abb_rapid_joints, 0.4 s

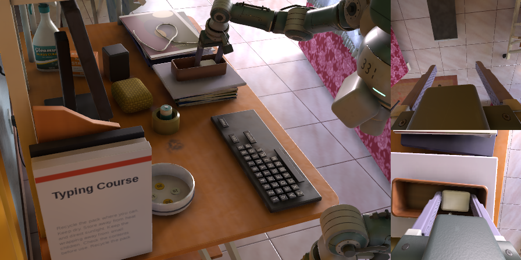R joints 6 55 20 65 30 -85 59, 236 -609 92, 0 -34 -94, -100 0 0, 57. L joints 59 46 -58 75 68 -92 22, 397 295 121, 0 0 -100, 0 -100 0, 80. Torso joints 561. Camera 775 641 870, -30 -73 -61, -94 34 5
T_ROB_R: MoveAbsJ [5.6,54.9,19.7,65.2,30.5,-84.8,58.6], vmax, fine, tool0;
T_ROB_R: g_MoveTo 57.3;
T_ROB_L: MoveAbsJ [59.3,46.2,-58.2,74.6,67.8,-92.4,22.2], vmax, fine, tool0;
T_ROB_L: g_MoveTo 80.0;
Set_torso [560.8];

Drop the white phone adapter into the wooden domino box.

T_ROB_R: MoveAbsJ [5.3,55.6,20.4,66.3,31.0,-86.2,58.6], vmax, fine, tool0;
T_ROB_R: g_MoveTo 68.9;
